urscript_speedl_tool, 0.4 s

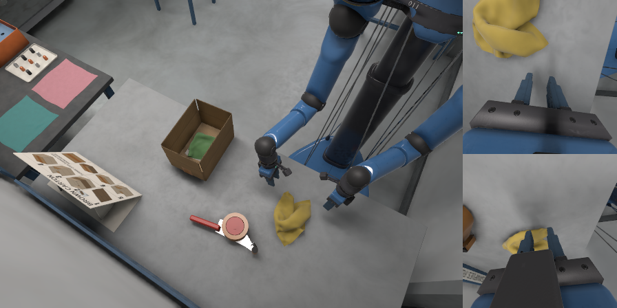R 119 1147 424, 20 96 -21, 53 7 85, 30. L 335 1142 318, -18 98 -12, 68 21 70, 31. Base. Camera 1239, -4 90 43, 100 5 0

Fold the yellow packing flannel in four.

speedl(in_tool([0.003, 0.007, -0.001, -0.01, -0.01, 0.00]), a=5) # right
rq_move(173) # right
speedl(in_tool([0.045, -0.015, 0.027, -0.05, 0.00, -0.65]), a=5) # left
rq_move(171) # left
set_base([0.000, 0.000, 0.000])
